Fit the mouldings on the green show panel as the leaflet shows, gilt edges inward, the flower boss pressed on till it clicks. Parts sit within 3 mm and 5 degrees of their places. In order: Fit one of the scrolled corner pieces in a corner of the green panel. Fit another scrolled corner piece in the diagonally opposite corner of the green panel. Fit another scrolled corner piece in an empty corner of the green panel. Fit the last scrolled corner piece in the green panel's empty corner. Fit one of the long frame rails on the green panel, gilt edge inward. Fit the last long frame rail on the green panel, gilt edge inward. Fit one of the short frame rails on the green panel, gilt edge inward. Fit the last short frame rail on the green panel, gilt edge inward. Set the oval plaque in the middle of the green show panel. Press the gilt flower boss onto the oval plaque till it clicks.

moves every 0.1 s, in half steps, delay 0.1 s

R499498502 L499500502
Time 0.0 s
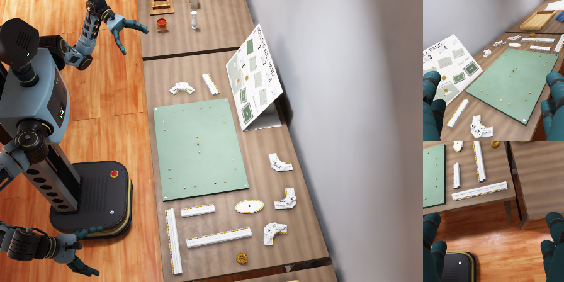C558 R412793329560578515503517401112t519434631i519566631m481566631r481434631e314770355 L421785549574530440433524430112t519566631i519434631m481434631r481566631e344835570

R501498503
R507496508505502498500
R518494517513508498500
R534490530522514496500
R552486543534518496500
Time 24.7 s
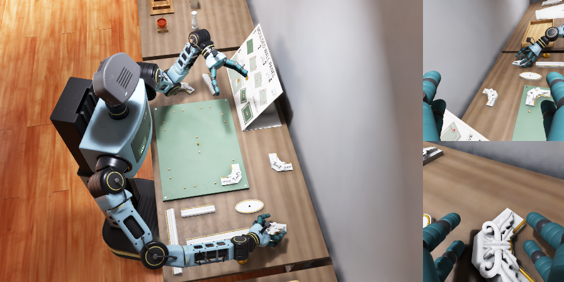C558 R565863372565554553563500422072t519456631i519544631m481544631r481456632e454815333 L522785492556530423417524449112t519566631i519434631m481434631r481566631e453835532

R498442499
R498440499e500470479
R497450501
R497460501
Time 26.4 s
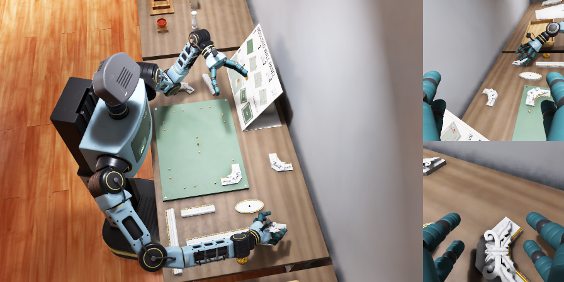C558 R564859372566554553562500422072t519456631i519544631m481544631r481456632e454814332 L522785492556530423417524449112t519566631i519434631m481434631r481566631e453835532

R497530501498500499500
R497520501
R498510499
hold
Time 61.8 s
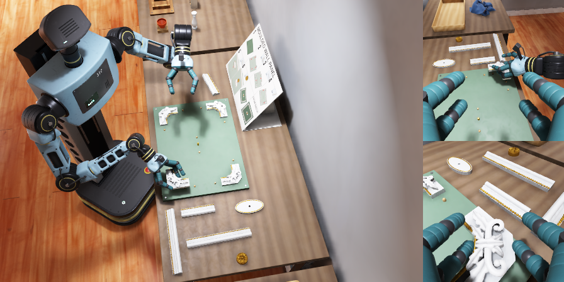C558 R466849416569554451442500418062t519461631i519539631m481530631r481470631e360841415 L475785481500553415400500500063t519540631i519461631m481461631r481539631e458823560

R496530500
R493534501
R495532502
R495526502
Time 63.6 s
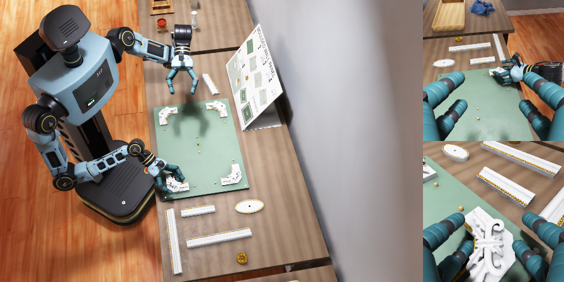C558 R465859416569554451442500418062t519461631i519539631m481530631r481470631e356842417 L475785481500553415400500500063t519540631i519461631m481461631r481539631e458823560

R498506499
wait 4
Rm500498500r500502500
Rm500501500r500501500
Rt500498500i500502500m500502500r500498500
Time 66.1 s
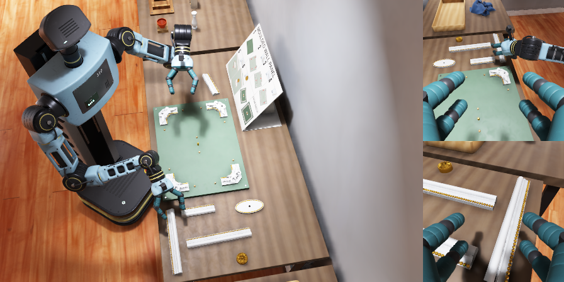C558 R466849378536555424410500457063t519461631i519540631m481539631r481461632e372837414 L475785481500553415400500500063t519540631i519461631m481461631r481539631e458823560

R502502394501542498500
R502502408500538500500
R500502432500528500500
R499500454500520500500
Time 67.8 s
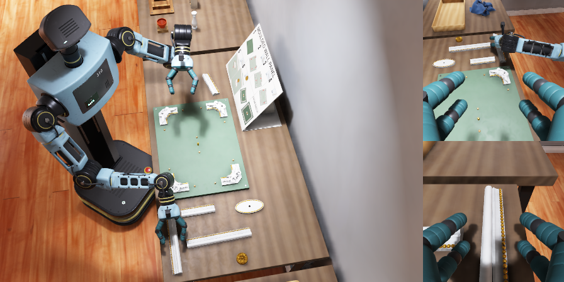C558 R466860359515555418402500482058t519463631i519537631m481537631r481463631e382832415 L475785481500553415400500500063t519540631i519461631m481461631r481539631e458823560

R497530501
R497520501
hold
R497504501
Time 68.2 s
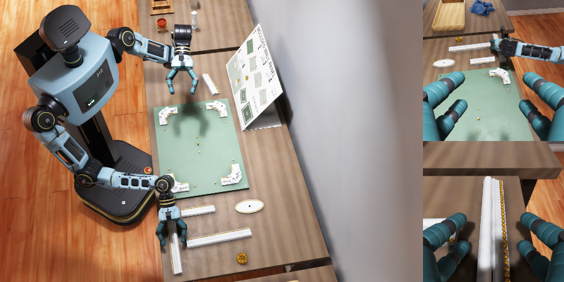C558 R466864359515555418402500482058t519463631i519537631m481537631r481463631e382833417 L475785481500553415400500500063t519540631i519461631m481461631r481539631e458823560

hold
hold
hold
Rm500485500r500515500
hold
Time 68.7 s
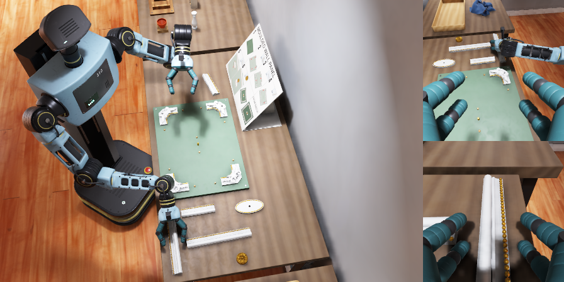C558 R466865359515555418402500482058t519463631i519537631m481535631r481465631e382833417 L475785481500553415400500500063t519540631i519461631m481461631r481539631e458823560

Rm500485500r500515500
hold
Rm500493499r500508499
Rm500489498r500512498
Rm500485496r500516497
Rm500482495r500517496
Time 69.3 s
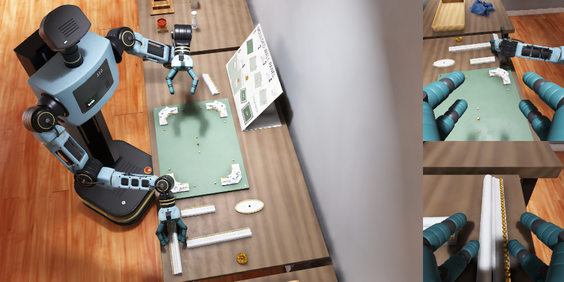C558 R466864359515555418402500482058t519463631i519537631m481524632r481476632e382833417 L475785481500553415400500500063t519540631i519461631m481461631r481539631e458823560

Rm500481494r500519494
Rr500519494
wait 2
R498488499
R498476499
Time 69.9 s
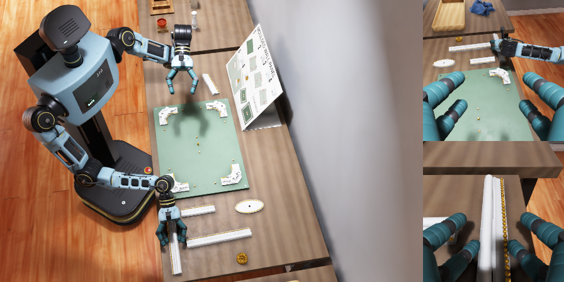C558 R466864359515555418402500482058t519463631i519537631m481524632r481477632e382833417 L475785481500553415400500500063t519540631i519461631m481461631r481539631e458823560

R498458499
R497444501
R497432505498498499500
R496430512498492499500
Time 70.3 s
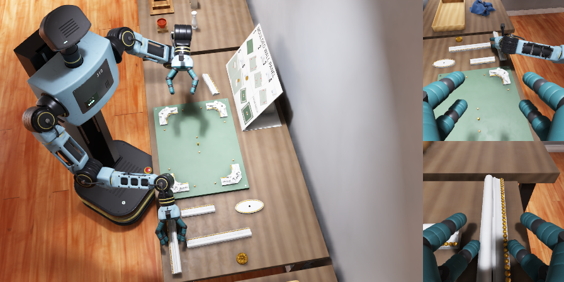C558 R466858359515555418402500482058t519463631i519537631m481524632r481477632e382833416 L475785481500553415400500500063t519540631i519461631m481461631r481539631e458823560

R496440525500484500500
R495454538500474500500
R495472552500466500500
R494488562500458500500e443524492
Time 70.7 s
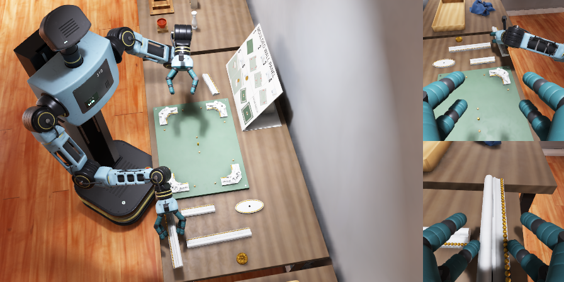C558 R466849364523555420404500472058t519463631i519537631m481524632r481477632e377835415 L475785481500553415400500500063t519540631i519461631m481461631r481539631e458823560

R494496571500452500500e437522491
R494500574500450500500e434520487
R494500574500450500500
R494500574500450500500
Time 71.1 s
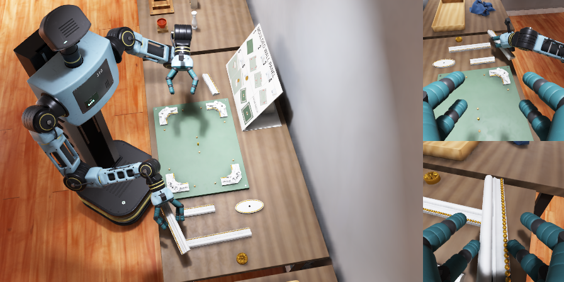C558 R466848375544555429415500448058t519463631i519537631m481524632r481477632e367839414 L475785481500553415400500500063t519540631i519461631m481461631r481539631e458823560

R493500576500448500500
R493500576500448500500
R493500576500448500500e446496478
R494500574500450500500e451492474
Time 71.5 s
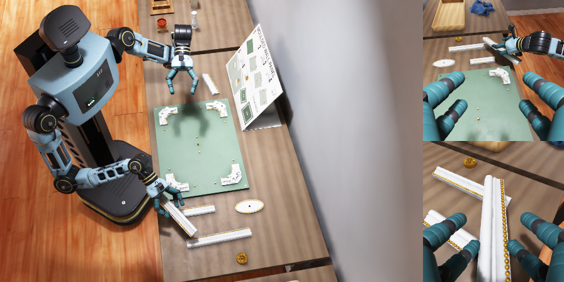C558 R466848388562555444433500426058t519463631i519537631m481524632r481477632e357840412 L475785481500553415400500500063t519540631i519461631m481461631r481539631e458823560

R494500574500448500500e455488469
R494500574501448498500e460486469
R494502574501448498500e465484468
R494502574503448499500e470480468
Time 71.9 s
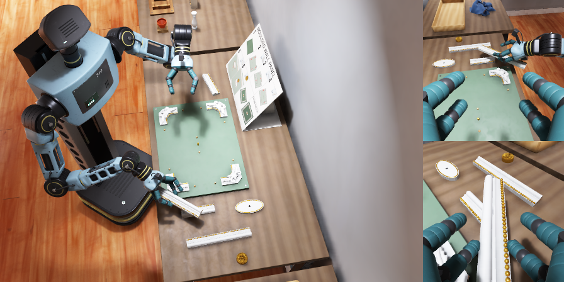C558 R465847401576554464457500410058t519463631i519537631m481524632r481477632e350838407 L475785481500553415400500500063t519540631i519461631m481461631r481539631e458823560

R494500574502450501500e478478465
R494500574500450500500
R496500575500448500500
R495500572500448500500
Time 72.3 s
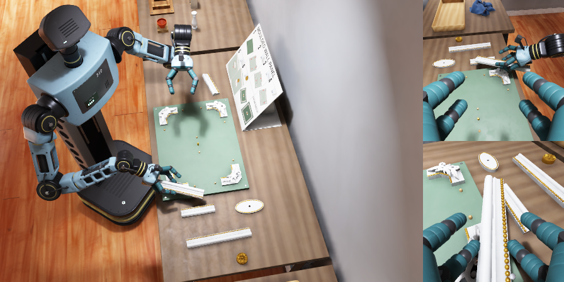C558 R465848413583555486484500401058t519463631i519537631m481524632r481477632e347835402 L475785481500553415400500500063t519540631i519461631m481461631r481539631e458823560

R495500572502448501500
R495500572503448499500
R495498572503448499500
R497498573501448498500
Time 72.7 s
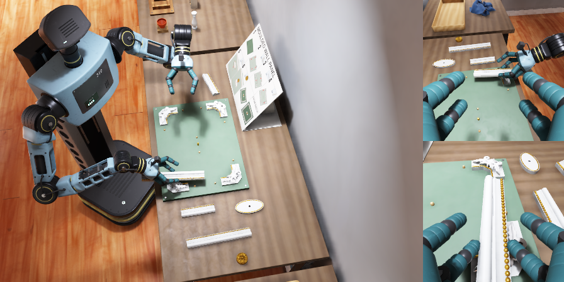C558 R464848426583555511513500401058t519463631i519537631m481524632r481477632e347830396 L475785481500553415400500500063t519540631i519461631m481461631r481539631e458823560

R495498572500448500500
R495500572500448500500
R495500572500450500500
R497500573502450501500
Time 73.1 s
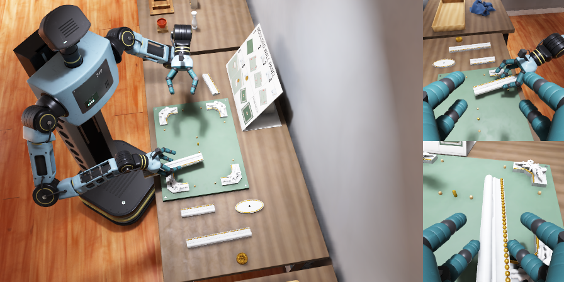C558 R464848439576555534541500409058t519463631i519537631m481524632r481477632e351826392 L475785481500553415400500500063t519540631i519461631m481461631r481539631e458823560

R497498573502448501500
R497498573502448501500
R497498573500448500500
R497498573501450498500
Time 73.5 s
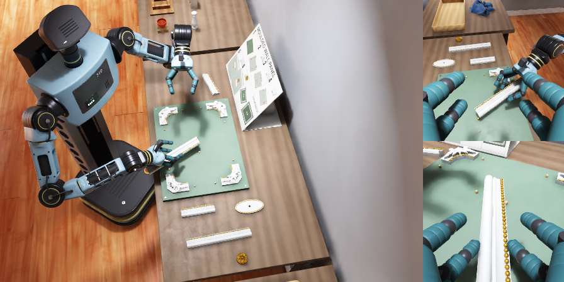C558 R463848452563555555565500424058t519463631i519537631m481524632r481477632e359825391 L475785481500553415400500500063t519540631i519461631m481461631r481539631e458823560

R496498566500454500500
R496498559500460500500e552496512
R497498544500468500500
R497498530500478500500
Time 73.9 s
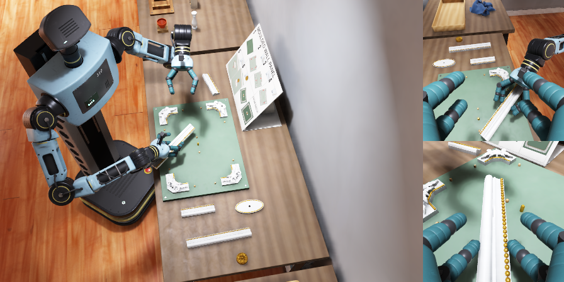C558 R462848463547555569582500443058t519463631i519537631m481524632r481477632e367824393 L475785481500553415400500500063t519540631i519461631m481461631r481539631e458823560

R498498517
hold
hold
hold
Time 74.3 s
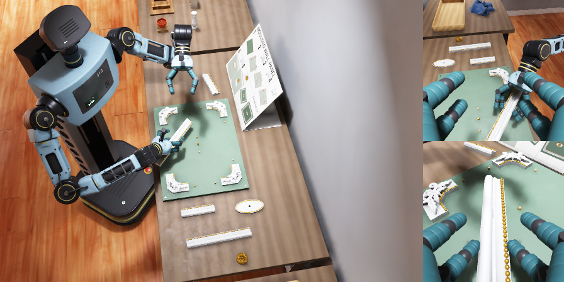C558 R462848466542555572586500450058t519463631i519538631m481524632r481477632e369824394 L475785481500553415400500500063t519540631i519461631m481461631r481539631e458823560

hold
B500498503
B501492511
B502482523
B502473536
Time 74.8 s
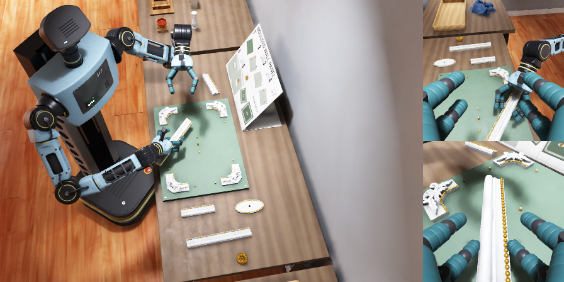C558 R462848467541555573587500451058t519463631i519538631m481524632r481477632e371824391 L475785482502553415400500498063t519540631i519461631m481461631r481539631e455823560

B503464548
B505457557
B506452564
B506448570
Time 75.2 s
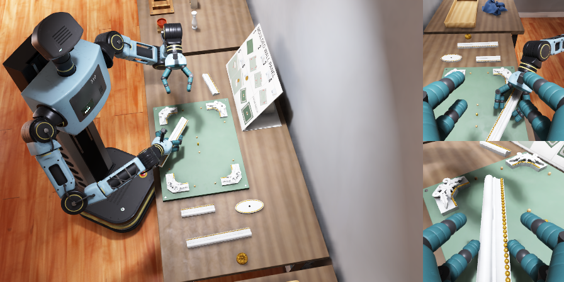C558 R459848466529555578594500465058t519463631i519538631m481524632r481477632e383824377 L469785483515553416402500483063t519540631i519461631m481461631r481539631e437823558

B507444575
B508443577
B508443577
B507445574
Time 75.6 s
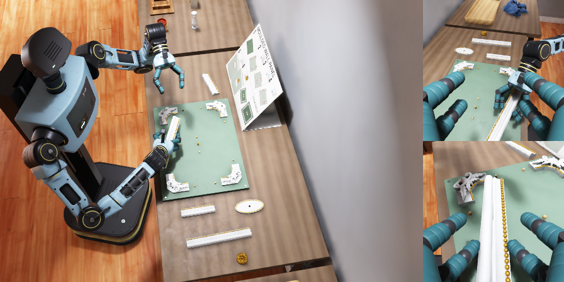C558 R456848466511555583599500487058t519463631i519538631m481524632r481477632e402824362 L462785485533553422408500461063t519540631i519461631m481461631r481539631e414823550

B506448570
B506453563
B505459555
B504467545
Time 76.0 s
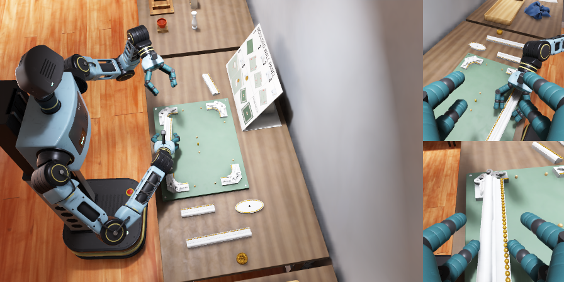C558 R454848465494555583600500507058t519463631i519538631m481524632r481477632e421824353 L456785484548553430418500443063t519540631i519461631m481461631r481539631e396823539

B502475534
B501484522
B500493510
hold
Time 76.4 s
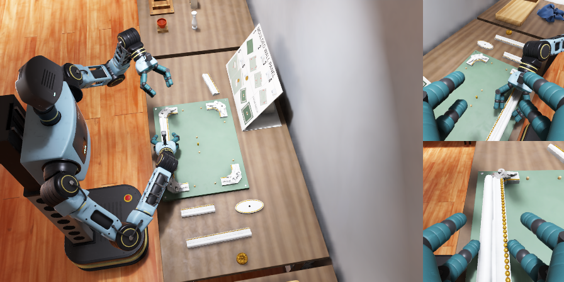C558 R453848464486555583599500517058t519463631i519538631m481524632r481477632e428824350 L453785484555553435423500436063t519540631i519461631m481461631r481539631e389823535

hold
hold
hold
hold
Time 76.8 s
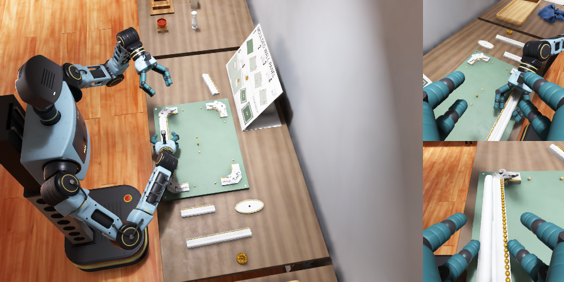C558 R453848465486555582599500517058t519463631i519538631m481524632r481477632e428824350 L453785485554553435423500436063t519540631i519461631m481461631r481539631e389823535

R497508496
R497518496
R497528496500498500500
R498532495
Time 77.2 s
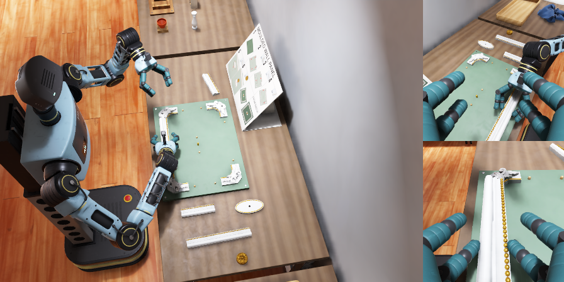C558 R453850465486555582599500517058t519463631i519538631m481524632r481477632e427825350 L453785484554553435423500436063t519540631i519461631m481461631r481539631e389823535

R497528496
R497522496
hold
hold
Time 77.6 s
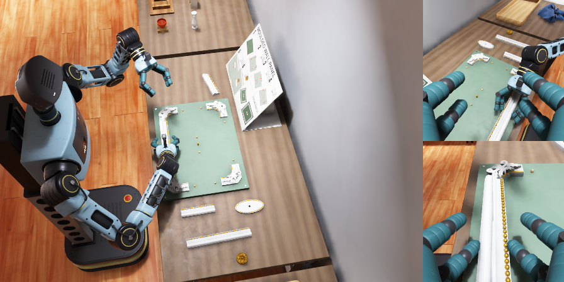C558 R453855464485555582598500517058t519463631i519538631m481524632r481477632e426826350 L453785484554553435423500436063t519540631i519461631m481461631r481539631e389823535

hold
R498500499
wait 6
R497504501
R499512502
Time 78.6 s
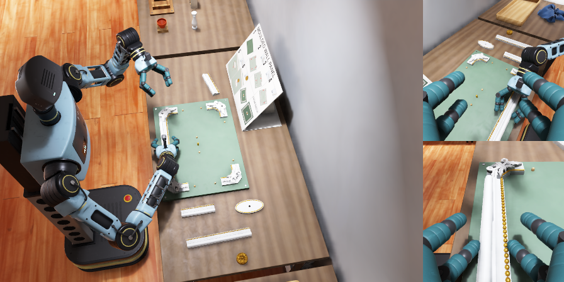C558 R453855464485555582598500517058t519463631i519538631m481524632r481477632e426826351 L453785484554553435423500436063t519540631i519461631m481461631r481539631e389823535

R499516502
R500516500
R498514499
R498514499
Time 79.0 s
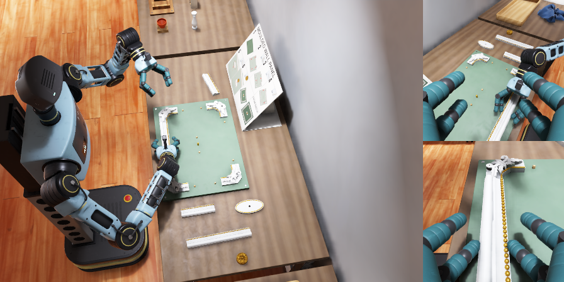C558 R453858465485555582598500517058t519463631i519538631m481524632r481477632e425827351 L453785484554553435423500436063t519540631i519461631m481461631r481539631e389823535

R499514497
R498516499
hold
hold
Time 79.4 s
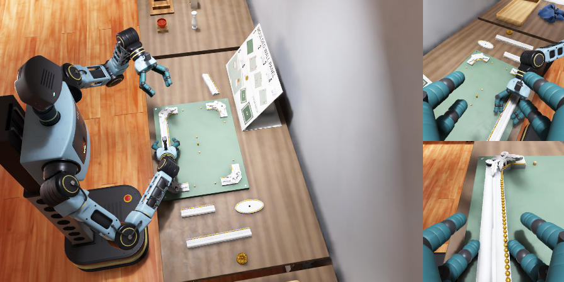C558 R453860464485555582598500517058t519463631i519538631m481524632r481477632e425828352 L453785484554553435423500436063t519540631i519461631m481461631r481539631e389823535

hold
Rm500497499r500503499
Rm500499500r500501500
Rt500499500i500501500m500501500r500499500
R498498499t500496500i500504500m500502500r500497500
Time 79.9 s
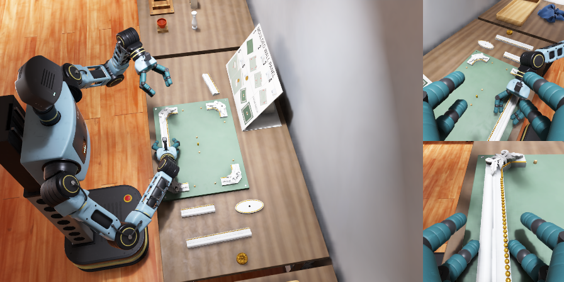C558 R453860464485555582598500517059t519462631i519538631m481526632r481475633e425828352 L453785484554553435423500436063t519540631i519461631m481461631r481539631e389823535

R498492499t500494500i500506500m500504500r500495500
R498482499t500498500i500502500m500515499r500485499
R498470499t500503500i500497500m500512499r500488499
R499458497m500508499
R502450492500502500500r500497499
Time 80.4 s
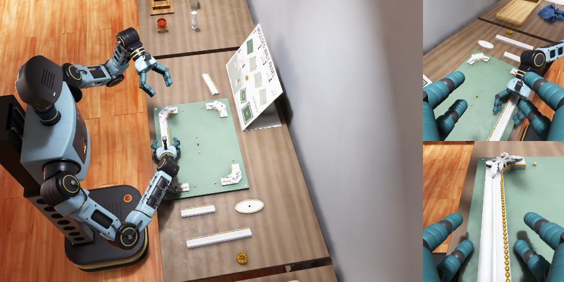C558 R453857464485555582598500517063t519461631i519540631m481537632r481463632e426827351 L453785484554553435423500436063t519540631i519461631m481461631r481539631e389823535

R507450483500506500500
R517456464500516500500
R531468442500526500500
R543480419500536500500r500501500
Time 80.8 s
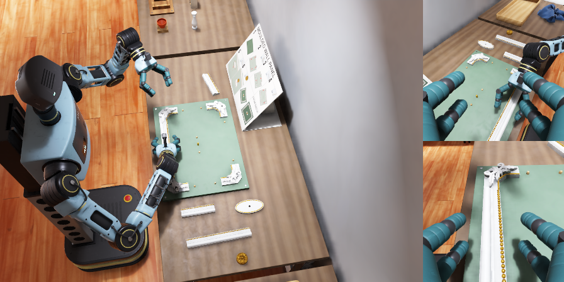C558 R455850461490555583599500512059t519462631i519538631m481538631r481462631e425824346 L453785485554553435423500436063t519540631i519461631m481461631r481539631e389823535

R552492403500542500500
R558498392500546500500
R561502390498548499500e457464420
R561502390498548499500e458460425
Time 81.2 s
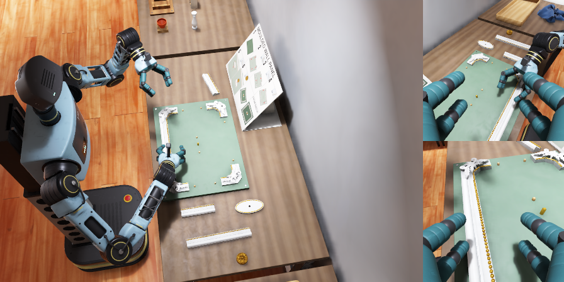C558 R464848445510555583599500488059t519462631i519538631m481538631r481462631e419820332 L453785484554553435423500436063t519540631i519461631m481461631r481539631e389823535

R561502390498550499500
R562500388500550500500
R562502388500550500500
R561502390500550500500
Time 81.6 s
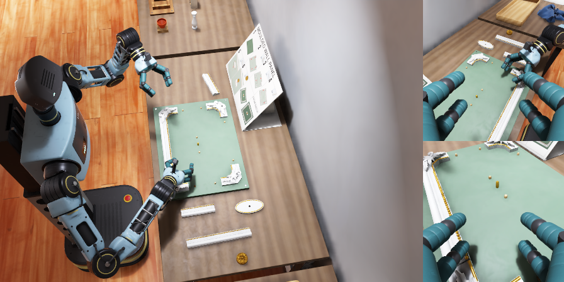C558 R475849427532556576592500461059t519462631i519538631m481538631r481462631e412813322 L453785484554553435423500436063t519540631i519461631m481461631r481539631e389823535

R561502390498550499500
R562502388498550499500
R562502388498550499500
R562502388498552499500
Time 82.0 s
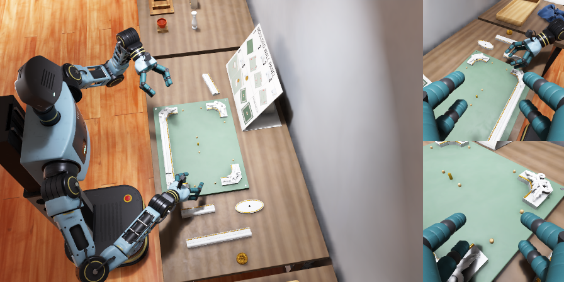C558 R486849408552556564578500437059t519462631i519538631m481538631r481463631e406808316 L453785484554553435423500436063t519540631i519461631m481461631r481539631e389823535

R562502388498552499500
R562502388498552499500
R565502387497552501500e487502495
R565502387499552502500
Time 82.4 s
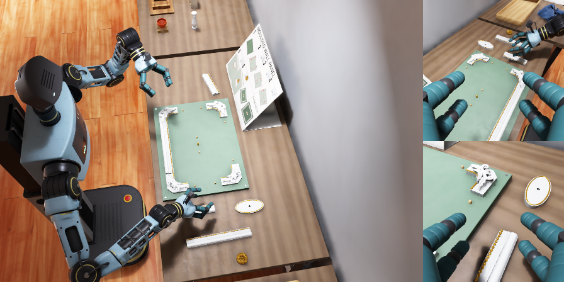C558 R497849390568556547557500418059t519462631i519538631m481538631r481463631e402807314 L453785484554553435423500436063t519540631i519461631m481461631r481539631e389823535

R564502389500550500500
R557502399500548500500
R548502410498542499500
R537502431497532501500
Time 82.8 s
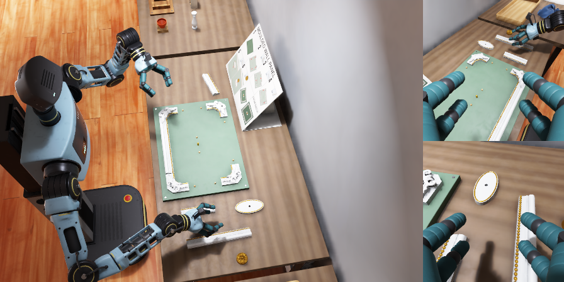C558 R508850372578557527532500405059t519462631i519538631m481538631r481463631e402809315 L453785484554553435423500436063t519540631i519461631m481461631r481539631e390823535

R525502452497522501500
R513500475500514500500
hold
hold
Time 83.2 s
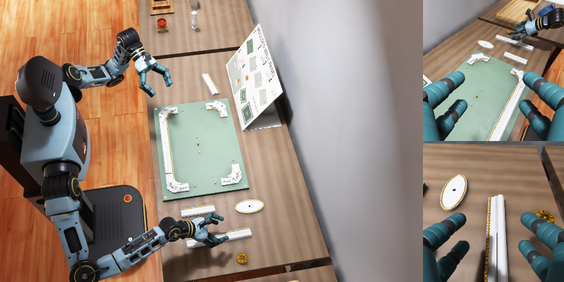C558 R512850364580557517521500402059t519462631i519538631m481538631r481463631e402811316 L453785484554553435423500436063t519540631i519461631m481461631r481539631e390823535

hold
R497500501
hold
hold
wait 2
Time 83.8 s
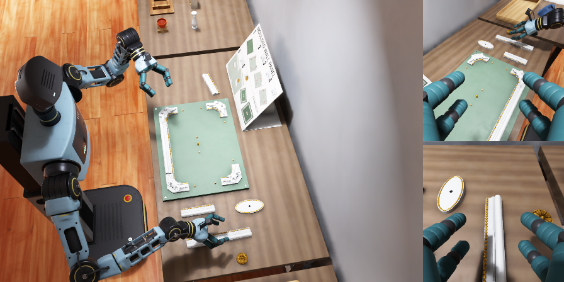C558 R512850364580557516520500402059t519462631i519538631m481538631r481463631e402811316 L453785484554553435423500436063t519540631i519461631m481461631r481539631e390823535

hold
R497508501
R497518501
R497530501499500502500
R498538499
R498544499
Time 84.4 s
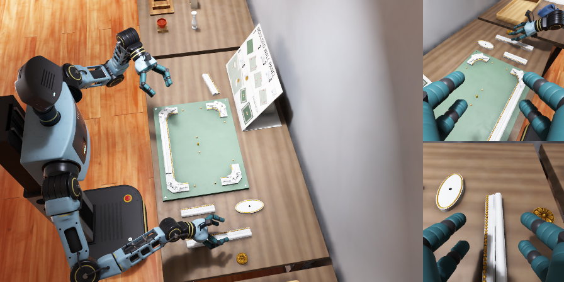C558 R512853364580558516520500402059t519462631i519538631m481538631r481463631e402814317 L453785484554553435423500436063t519540631i519461631m481461631r481539631e390823535

R500546500
R498544499
R497538501
R497530501
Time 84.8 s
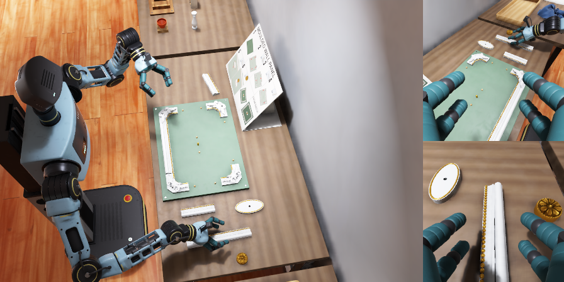C558 R512861363580558516520500402059t519462631i519538631m481538631r481463631e401817320 L453785484554553435423500436063t519540631i519461631m481461631r481539631e390823535

R497520501
Re504500502
R497504501
hold
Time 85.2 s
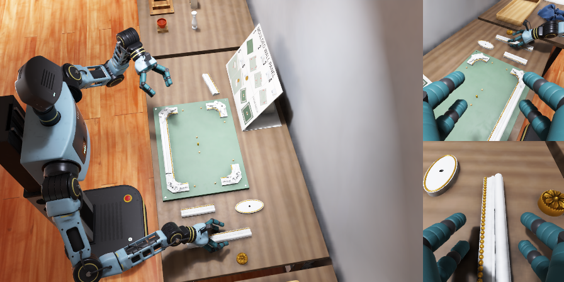C558 R512864364580558516520500402059t519462631i519538631m481538631r481463631e401818320 L453785484554553435423500436063t519540631i519461631m481461631r481539631e389823535

hold
hold
Rm500485500r500515500
hold
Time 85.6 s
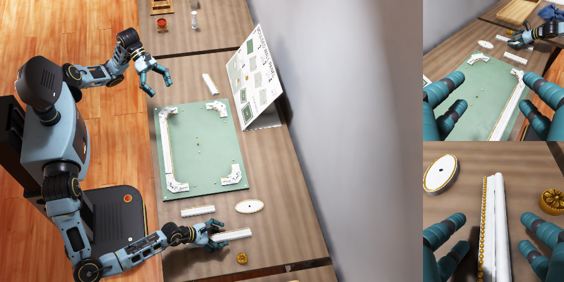C558 R512865364580558516520500402059t519462631i519538631m481536631r481465631e401818320 L453785484554553435423500436063t519540631i519461631m481461631r481539631e389823535

Rm500485500r500515500
Rm500491499
Rm500492499r500506499
Rm500488498r500510498
Rm500484497r500514497
Rm500483496r500518495
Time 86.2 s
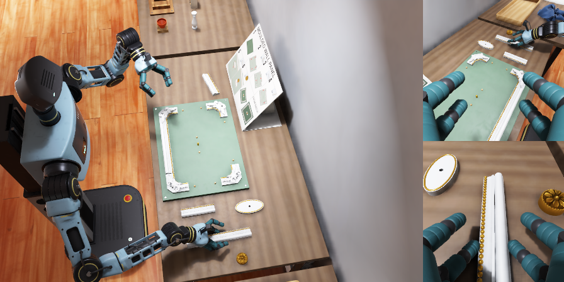C558 R512865364580558516520500402059t519462631i519538631m481523632r481476632e401818320 L453785484554553435423500436063t519540631i519461631m481461631r481539631e389823535

Rm500482495r500519494
Rm500481494
Rr500519494
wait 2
R498488499
R498476499
R498456499
